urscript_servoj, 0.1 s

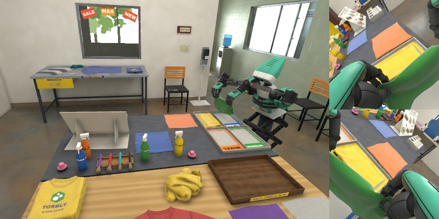R joints 101 44 -59 103 66 -88 46, 599 -132 175, 2 8 -100, 99 14 3, 1, tips 11 43 122, 20 57 126, 3 62 127, -13 53 122, -28 53 109. L joints 130 36 -95 98 82 -71 56, 601 51 175, 1 -7 -100, -99 17 -2, 0, tips 20 -49 121, 25 -61 126, 4 -54 123, -12 -52 122, -28 -54 109. Torso joints 133. Base. Camera 1792 1251 806, -38 -83 -41, -91 40 4
servoj([1.7685, 0.7696, -1.0317, 1.7947, 1.1581, -1.5388, 0.7963]) # right
rq_move(251) # right
set_thumb([0.011, 0.043, 0.122]) # right
set_index([0.020, 0.057, 0.126]) # right
set_middle([0.003, 0.062, 0.127]) # right
set_ring([-0.013, 0.053, 0.122]) # right
set_little([-0.028, 0.053, 0.109]) # right
servoj([2.2775, 0.6362, -1.6602, 1.7039, 1.4335, -1.2340, 0.9834]) # left
rq_move(255) # left
set_thumb([0.020, -0.049, 0.121]) # left
set_index([0.025, -0.061, 0.126]) # left
set_middle([0.004, -0.054, 0.123]) # left
set_ring([-0.012, -0.052, 0.122]) # left
set_little([-0.028, -0.054, 0.109]) # left
set_torso([0.133])
set_base([0.000, 0.000, 0.0000])

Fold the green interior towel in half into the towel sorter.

servoj([1.7700, 0.7678, -1.0331, 1.7936, 1.1558, -1.5420, 0.7974]) # right
rq_move(255) # right
set_thumb([0.021, 0.080, 0.100]) # right
set_index([0.020, 0.033, 0.114]) # right
set_middle([0.005, 0.046, 0.119]) # right
set_ring([-0.013, 0.051, 0.122]) # right
set_little([-0.028, 0.054, 0.109]) # right
servoj([2.2772, 0.6390, -1.6601, 1.7043, 1.4340, -1.2340, 0.9806]) # left
set_thumb([0.021, -0.078, 0.101]) # left
set_index([0.019, -0.035, 0.115]) # left
set_middle([0.005, -0.046, 0.120]) # left
set_little([-0.028, -0.055, 0.109]) # left
set_base([0.001, 0.051, -0.0273])
